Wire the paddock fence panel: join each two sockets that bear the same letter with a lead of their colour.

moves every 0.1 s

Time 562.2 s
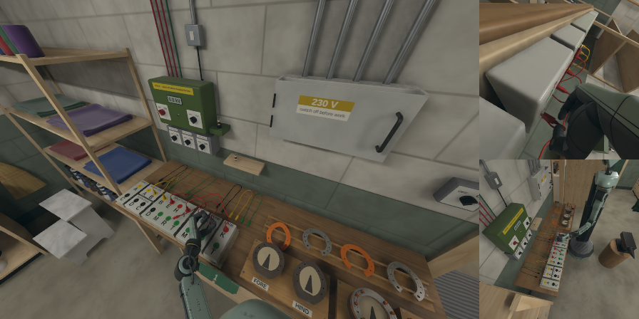C539 R466689365566517573426500567004t522540629i524573630m508553585r486549575e493675228 E438538

Rt500501500i500498500m500499505r500499505
Rt500504500i500495500
R500501500t500505500
R500502500i500495500
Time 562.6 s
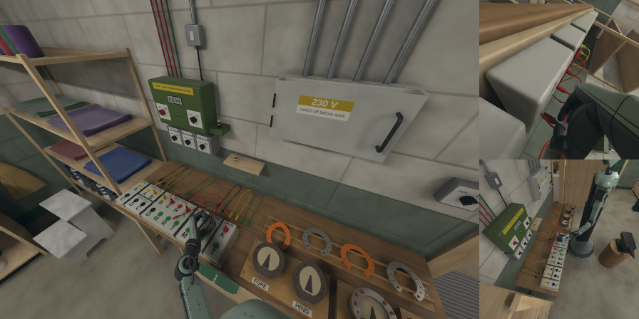C539 R466689365566517573426500567000t522543629i524569631m508552589r486548580e493675228 E438538

R500502500t500503500i501495500
R500504500t500503500i501495500
R500506500t500504500
R500509500t501504497i501495497r500500499
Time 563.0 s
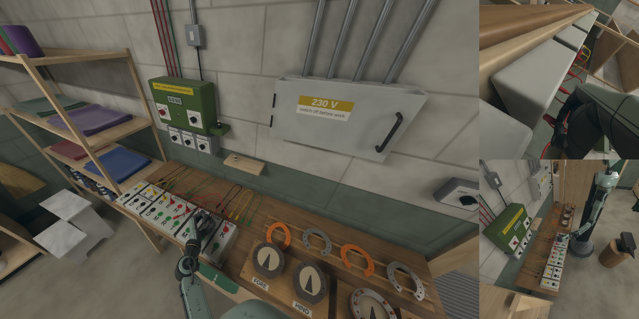C539 R466690365566517573426500567000t522545629i525565632m508552589r486548580e493675228 E438538

R500512500t502514491i503486490m500500497r500500497
R501515500t504523484i505477483m500500496r500500496
R501517500t505527481i506475480r500500496
Ri506474480m500500496r500500496
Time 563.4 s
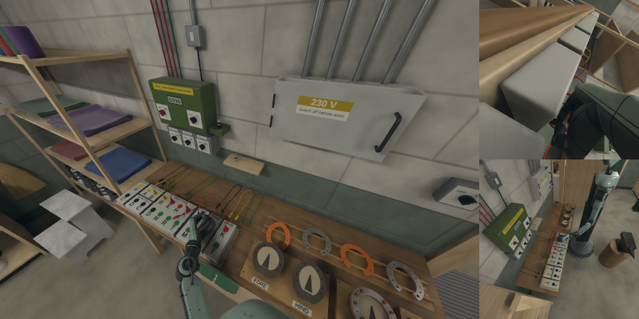C539 R465692366566516574425499567000t522546629i525565631m508552586r486548576e493675229 E438538

Rt505527481m500500496r500500497
R501514501m500500496r500501497
Rm500500496r500501497
Rt504522487i505479486m500500498r500500498
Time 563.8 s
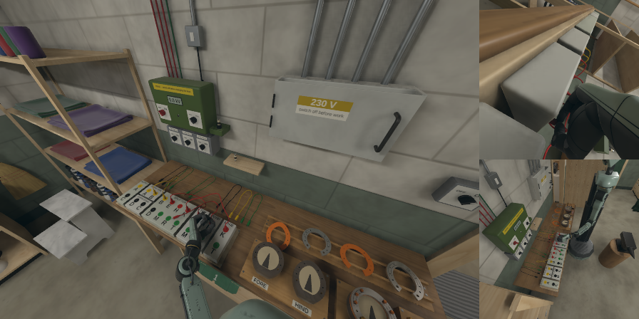C538 R465692366566516574425499567000t522546629i525565631m508553581r486549572e493675230 E438538

R501513501t501508496i501492496m500500501r500499501
R501511501t500499500i500501500
R501509501m500500502
R501505501t500498500r500500501
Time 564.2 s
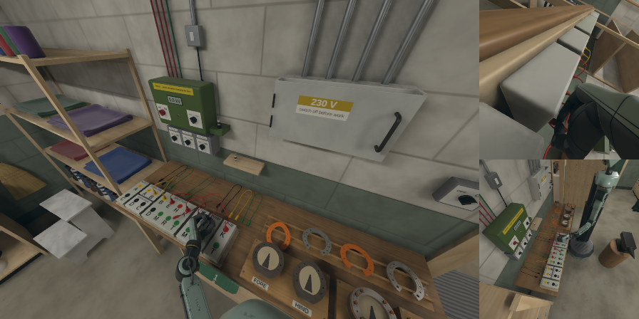C539 R465691365566517574425499567000t522545629i525565631m508552582r486548573e493675229 E438538

R501502501i500502500
R501499501t500496500i499504500
R501497500t500494500i498510500m500500502r500500502
R500496500t500491500i498512500m500500503r500500504
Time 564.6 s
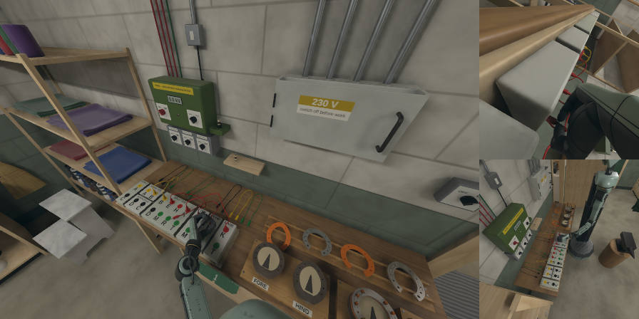C539 R466691365566517573426500567001t521541629i524570631m508552583r486548574e493675228 E438538

R498496498t501494500i499508500r500500505
R496494495i500503500m500500505
R493490492r500500502
R491485490r500500501
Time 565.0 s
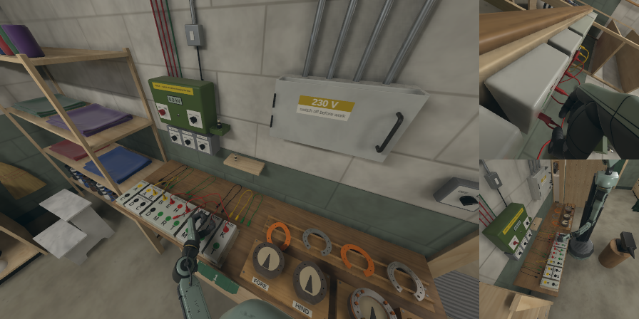C539 R464688363566517573426500567011t522535629i523578631m508552588r486548579e494675227 E438538

R489477489499501501500r500500501
R487470491498501503500m500500501
R483470497495502507500
R479474503491504512500
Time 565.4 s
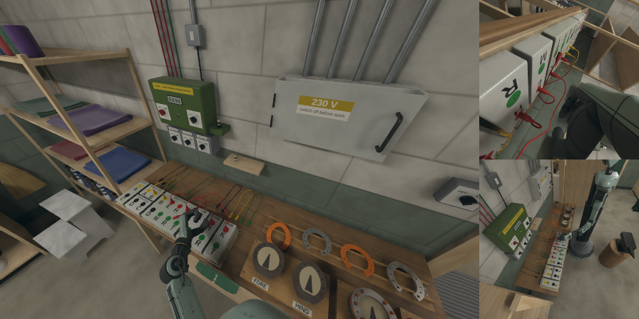C539 R458676359566524571427499568011t522535629i524578631m508552589r486548579e492675230 E438538

R474484510485505518500
R470493515481506524500
R468497517479507527500
R468498518478508528500
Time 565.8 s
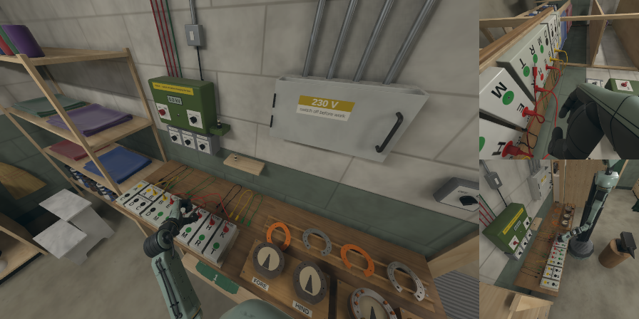C539 R445673364557562554435494575011t522535629i524578631m508552590r486548579e479673249 E438538

R470499519477508529500
R471500519478507530500
R472502519479507528500
R473506518480507526500
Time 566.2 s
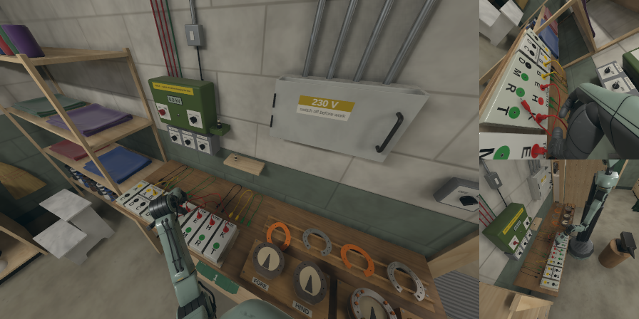C539 R430675371527594522446496584011t522535629i524578631m508552590r486548579e470665271 E438538

R477513513484505522500
R483521508488504516500
R489527503493503510500
R494528499498501505500
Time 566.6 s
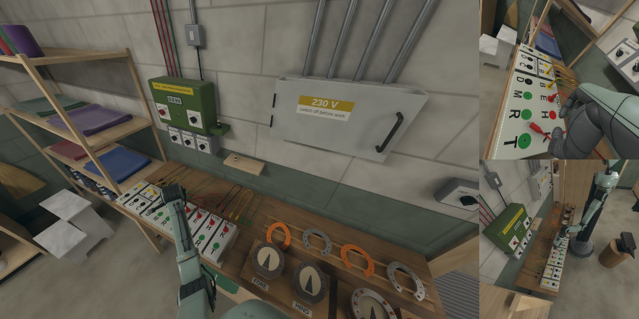C539 R421683374503600501453501588011t522535629i524578631m508552590r486548579e470662278 E438538

R498523497
R500515498
R500508499
hold
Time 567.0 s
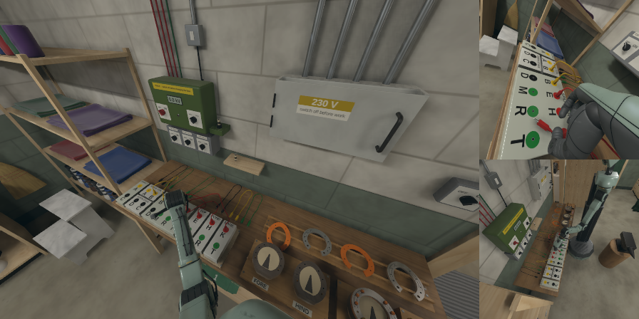C539 R420690373502600501453500588011t522535629i524578631m508552590r486548579e471663275 E438538

hold
hold
R498505498
R495510497
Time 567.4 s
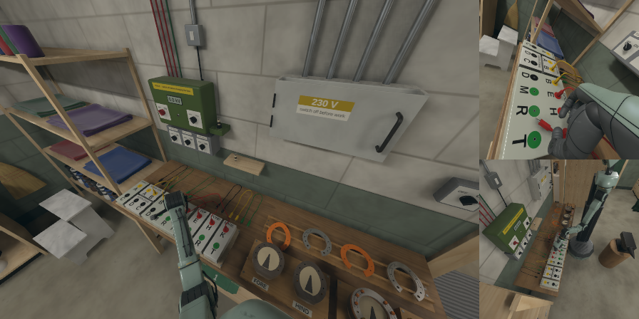C539 R419692373502600501453500588011t522535629i524578631m508552590r486548579e471664275 E438538

R493514496
R493516496
R496515497
R499512498
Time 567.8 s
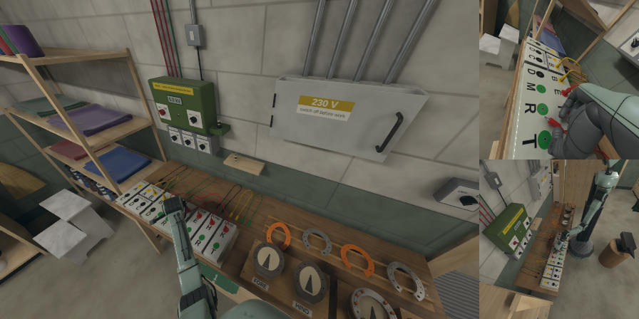C539 R417699372502600501453500588011t522535629i524578631m508552590r486548579e471665273 E438538

R500508500500500501500
R500505500
hold
R500501500
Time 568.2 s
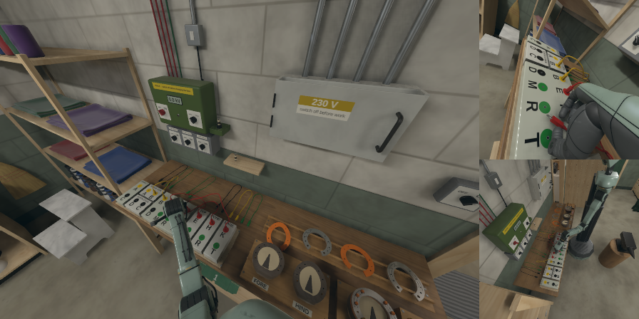C539 R417701372501600501453500588011t522535629i524578631m508552590r486548579e472665272 E438538

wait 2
Rt500502500i500498500
Rt500505500i501494500
hold
Ri501494500
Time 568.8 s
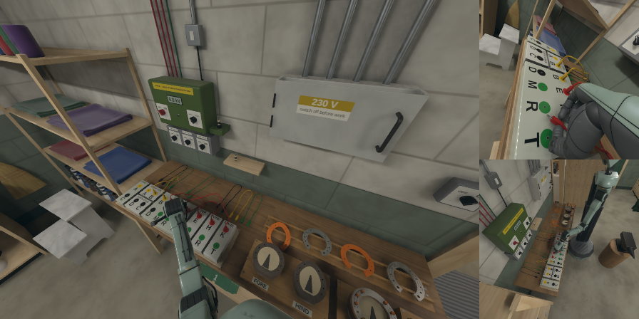C539 R417701372501600501453500588005t523539629i524573631m508552590r486548579e472665272 E438538

Ri500494500
Ri500495500
Rt500502499i500499499
Rt500503498i501497498m500500499r500500499
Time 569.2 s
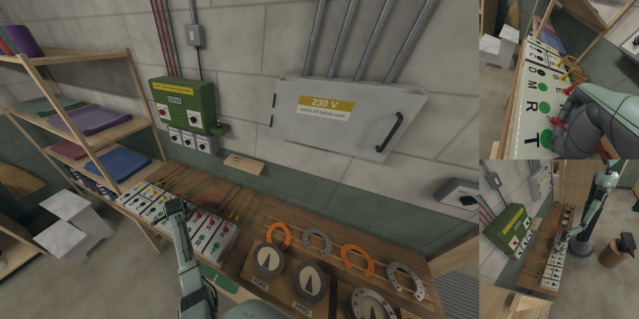C539 R417701372501600501453500588002t522540629i524568631m508552590r486548579e472665272 E438538

Rt500504498i501495498m500500498r500501498
R500499500m500500497
R500497500r500500498
R500493500t501505498i501495497m500500498
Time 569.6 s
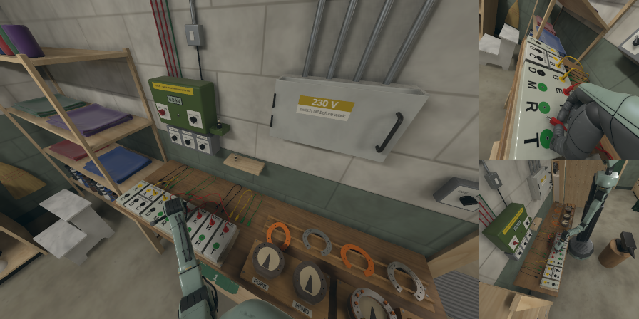C539 R417700372501600501453500588000t522541629i525567631m508552587r486549577e471665272 E438538

R500488500t501506498i501494497r500500498
R500480500m500500498
R499473500
R499468501501499498500t501508497i501492496
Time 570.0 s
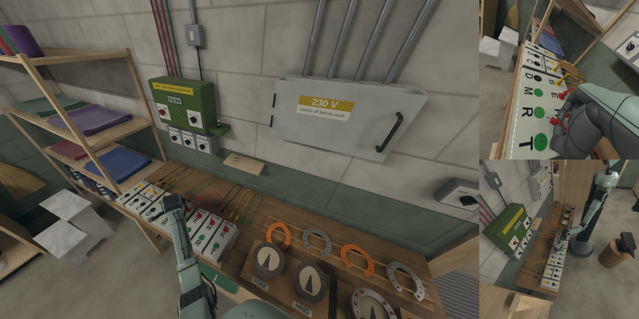C539 R417692372501600501453499588000t522541629i525567631m508552585r486549576e470664274 E438538

R499466502503498495500
R498467504508497491500t501509496i502491495m500500499r500500499
R497471506512495487500
R496475507514493484500t501510495i502490494
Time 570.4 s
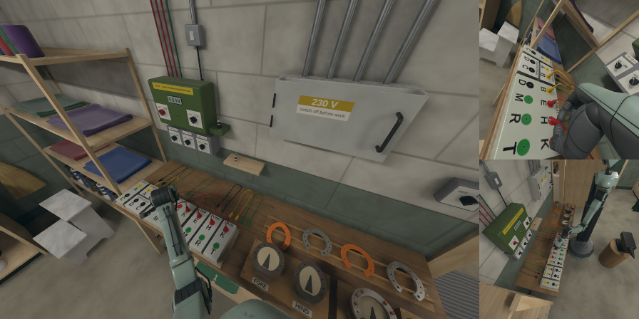C539 R417677374513598513448496585000t522541629i525567631m508552584r486549575e466662277 E438538

R496478509517493482500
R496481509518493481500t501511495i502489494m500500499r500501499
R496483509519492480500i502488493
R497489509519492480500t501512494
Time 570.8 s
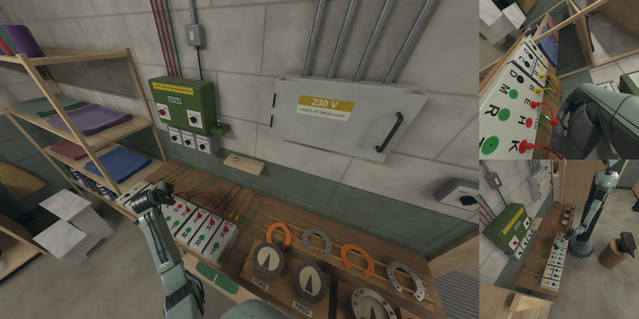C539 R416668379537583541436490577000t522541629i525567632m508552583r486550574e461661274 E438538

R497495509518492480500i502487492m500500499r500500499
R497502510518492481500t502513494
R498508510519492481500
R499511510519492481500t502514493i503485491m500500499r500500499
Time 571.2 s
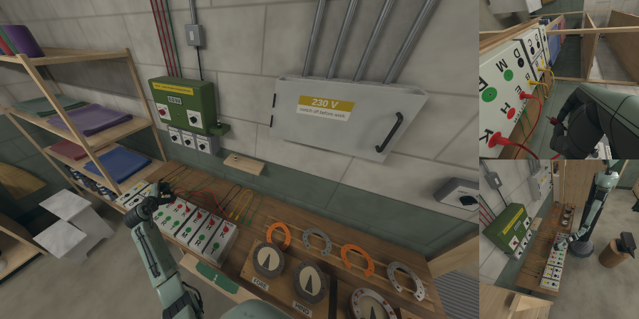C539 R416666385552554566425491566000t522541629i524567631m508552582r486550573e462665267 E438538

R499513510519492481500
R499512509516492483500t502515492i503484490
R499510507513494486500
R500507505510496490500t502517491i502484489m500500499r500500499
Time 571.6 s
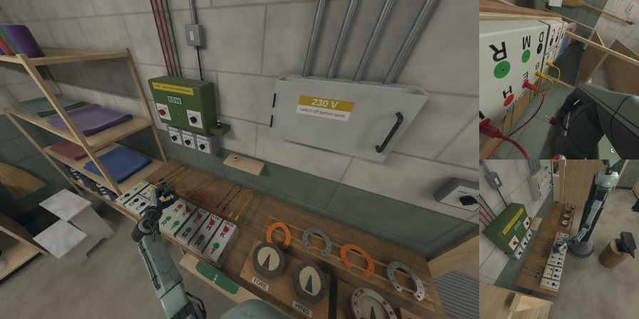C539 R415670390554522581417497556000t523541629i525566632m508552582r486550572e465667262 E438538

R500505503506497494500
Rt502518491i503483489
hold
Rt503519490i504482488m500501499
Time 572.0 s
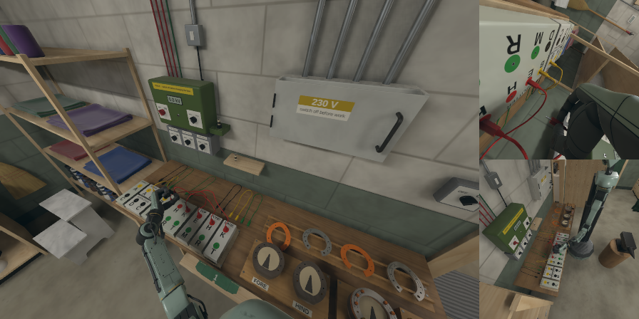C539 R415671391553515584416499553000t523542629i525567632m508552581r486550571e466668262 E438538

hold
Rt503520489i504481486r500501499
hold
Ri505480486m500500499
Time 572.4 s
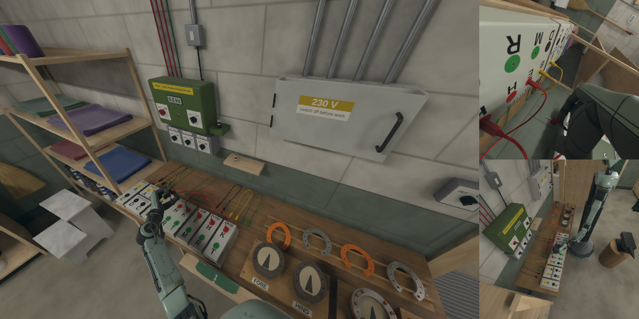C539 R415671391553515584416499553000t523542629i525567632m508553580r486551571e466668262 E438538

Rt503521488r500500499
Rt503522488i505479485
hold
R500501500t503523487i505478484m500500499
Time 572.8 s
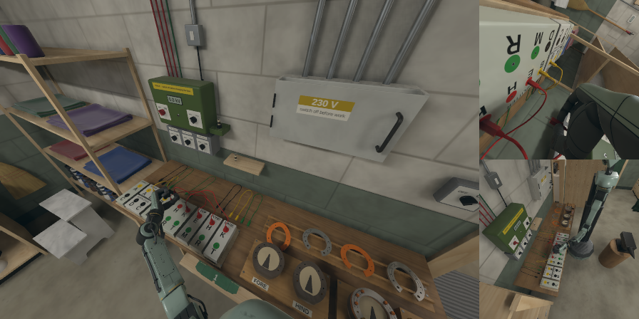C539 R415671391553515584416499553000t523542629i524566632m508553579r486550570e466668262 E438538

R500506500501500499500
R500514500t503524486i505477483
R499526500501499499500
R499534500502499499500t503525485i505476482m500500499r500501499
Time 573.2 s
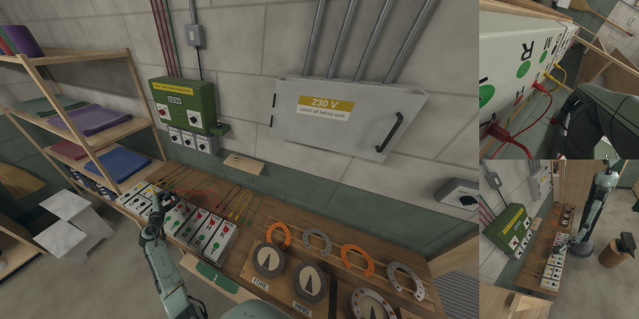C539 R415677391553513584415499553000t523542629i525567632m509553578r486550570e466668261 E438538

R500535500502500499500
R500531500502500499500i506475481
R500523500t504526484i506475480r500500499
R500514500
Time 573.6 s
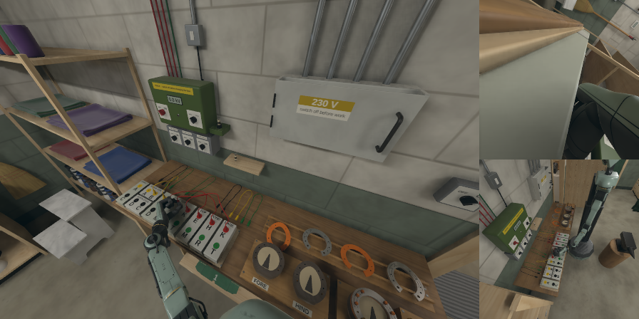C539 R415691391553510584415499553000t523542629i524566632m509553577r486551569e466667262 E438538

R500508500
R500504500t504527483i506474479m500501499
R500504500
hold
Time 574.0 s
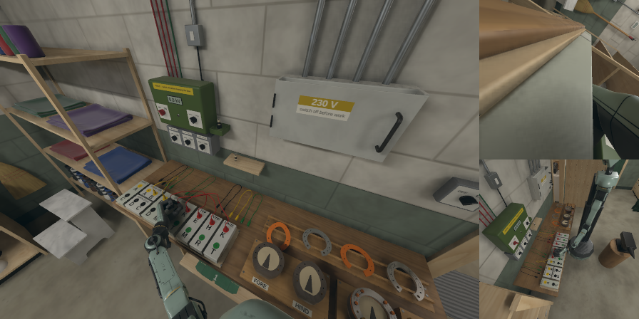C539 R415693391553510584415499553000t522542629i525567632m509554576r486551568e465667263 E438538

hold
hold
R500502500
R500504500
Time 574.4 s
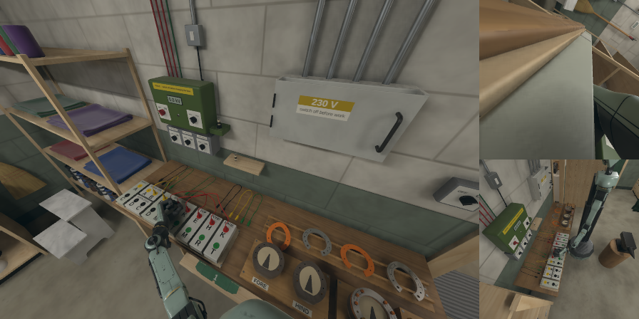C539 R415693391553510584415499553000t523542629i525567632m509554576r486551568e465667263 E438538

R500505500
R500505500
hold
hold
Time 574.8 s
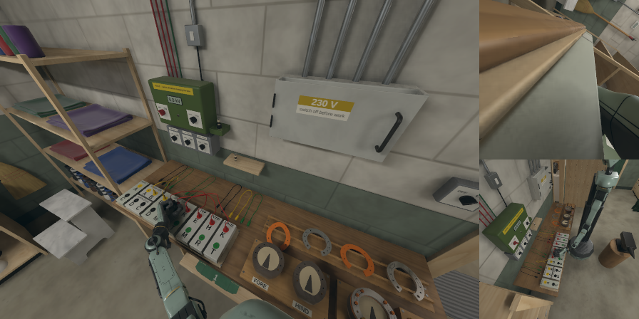C539 R415694391553510584415498553000t522542629i525567632m509554576r486551568e465667263 E438538

R501502501t503521488i504479485r500500499
R501501500t501508497i501492496r500500499
Rt500499500i499500500r500500501
Ri500501500r500500501
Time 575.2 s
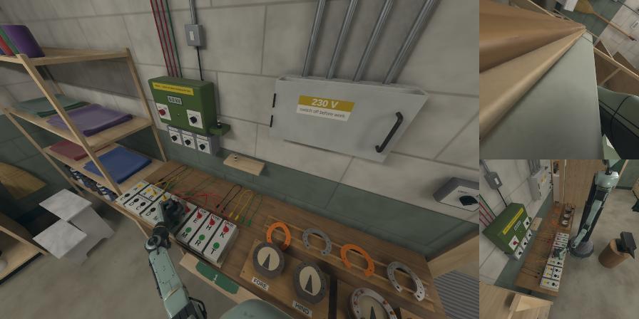C539 R415694391553510584415499553000t522541629i524567632m509554576r486551568e465667262 E438538

Rt500499500
R500499501t500499500i500501500
R501495501497500501500t501497500i500503500
R501490500493500503500t501495500i500505500
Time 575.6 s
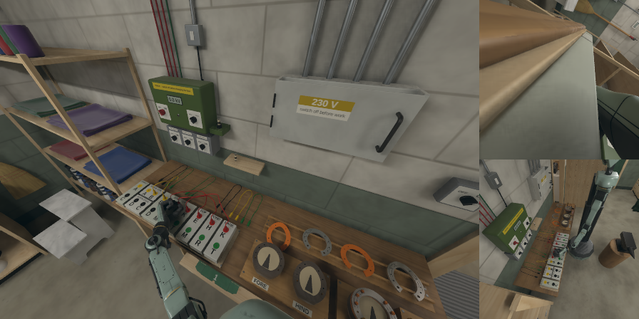C539 R415693391553512584415499553003t522540629i525569632m509554576r486551568e466667262 E438538

R500487500i500503500
R500488500t500499499i500503499m500499504r500499503
R501493500t499502500i499501499m500498508r500499506
Rt499504500m500498509r500499506
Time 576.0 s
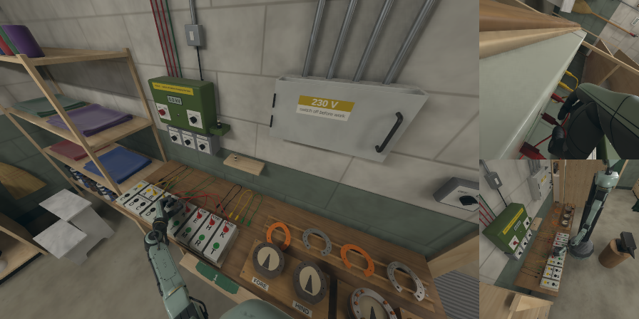C539 R415689391552517584415500553007t523537629i524573631m509553580r486550571e466668262 E438538

Rm499500507r500499506
Rm499500505r500498505
Ri500498500m500500504r500499505
Rt500504500i501494500
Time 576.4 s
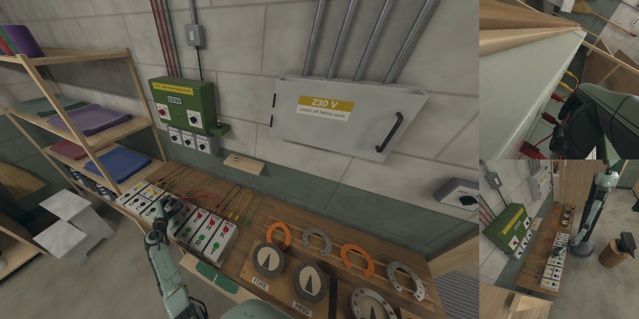C539 R415689391552517584415500553004t522540629i524573631m508552588r486548579e466668262 E438538

R500502500r500500501
Rt500504500i501494500
R500502500t500504500i500494500
R500504500i500495500
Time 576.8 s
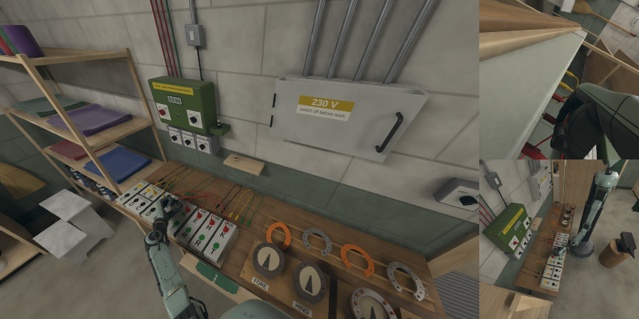C539 R415690391552517584415500553000t522544629i525565631m508552590r486548580e466668262 E438538

R500508500t500500499i500499499
R500511500t501502498i501497497m500500499r500500499
R500514499t501504498i501494497m500500498r500500498
R501517499m500500497
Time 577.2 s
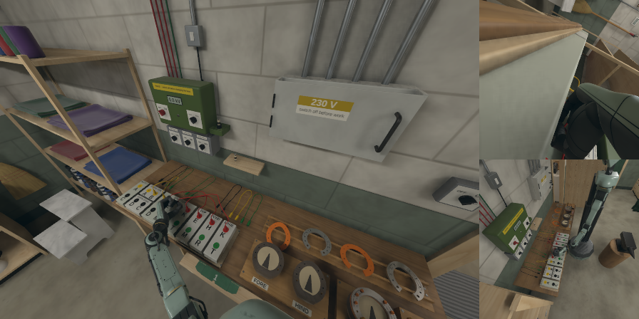C539 R415691391552516584415499553000t522545628i525565631m508552589r486548579e466667263 E438538

R501517500t501505498i501494497r500500498
R501518500i501493496m500500498r500500498
Rt501506497
Rt501507497i502492496m500500498
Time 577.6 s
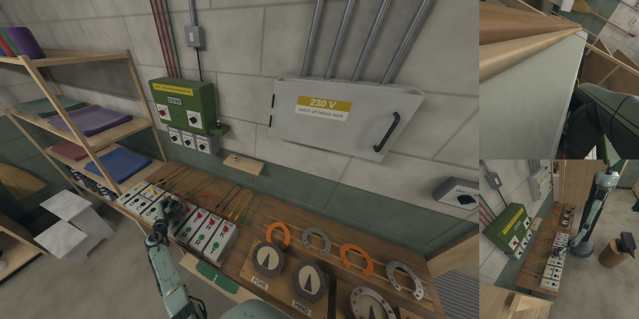C538 R414692392552516584415498553000t522545629i525565632m508552586r486548576e465667264 E438538

hold
Rt501506497i501493496r500500499
R502517500t500502499i500498499m500500501
R502515500t500499500i500501500r500500501
R502512500r500500501
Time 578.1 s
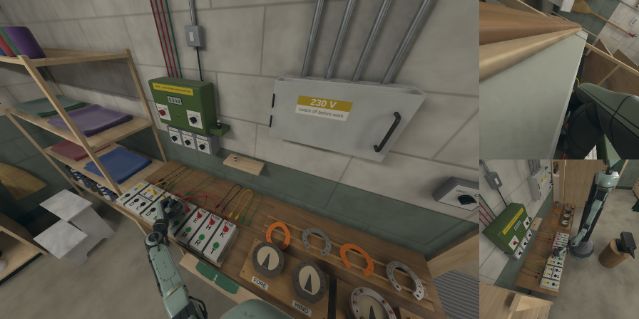C539 R414691392552516584415498553000t522545629i525565632m509552586r486548576e465667263 E438538

R501509500498500499500t500498500i500501500
R501505501t500498500i500501500
R501501501t500496500i499504500
R501499500t500494500i499510500m500500501r500500501
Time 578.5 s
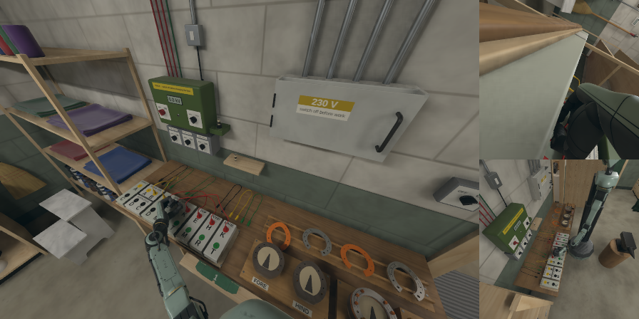C539 R415691391552517584415500553000t522541629i524568632m509552586r486548576e466668262 E438538

R500496500t500491501i498514499m500500502r500500502
R499494499t501489501i499511499m499500503r500500503
R498495497t500490500i499508499
R496495494t500495500
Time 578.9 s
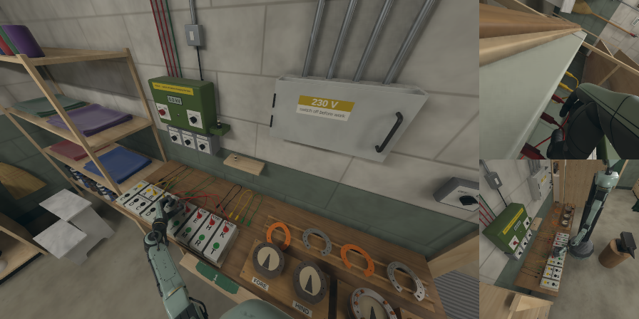C539 R415689390552517584415500553019t522529629i523582630m508552589r486548579e466668262 E438538

R494491490t500499499m500500501
R493481487
R494473486
R502469487499502502500
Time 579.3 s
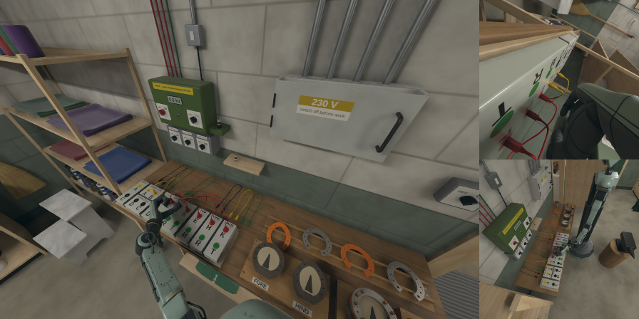C539 R412680384552517584415500553019t522530629i523583630m508552589r486548579e467669259 E438538

R514471489499505505500
R530479491498508509500
R544488492497511513500
R554494492497513515500
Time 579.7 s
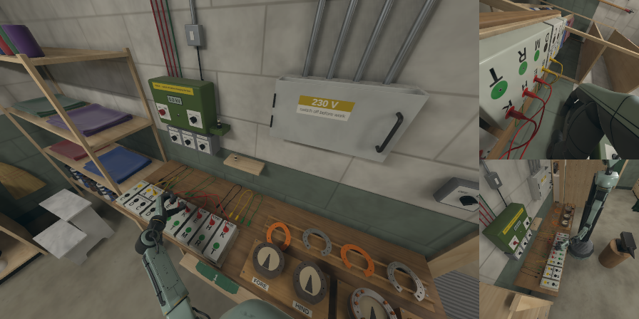C539 R428672380559530575424489564019t522530629i523583630m508552589r486548579e472671254 E438538

R560498492497514517500
R562500493496515518500
R562500493496516518500
R562500493496517518500
